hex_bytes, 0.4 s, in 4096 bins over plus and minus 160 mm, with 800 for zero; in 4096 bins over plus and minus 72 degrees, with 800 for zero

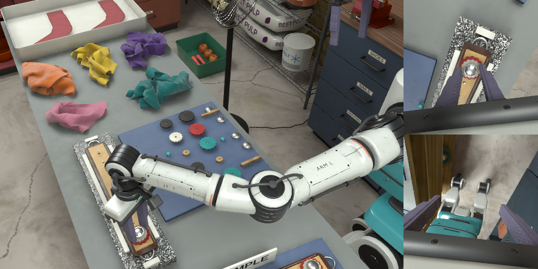R 471 643 1083, 6 95 -31, 83 12 54, 128. L -159 859 517, 0 100 -1, -51 -1 -86, 37. Base. Camera 923, 0 71 71, 100 0 0

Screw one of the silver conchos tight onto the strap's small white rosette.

8008008008008008000008008008007FE8017FBFF2800800800
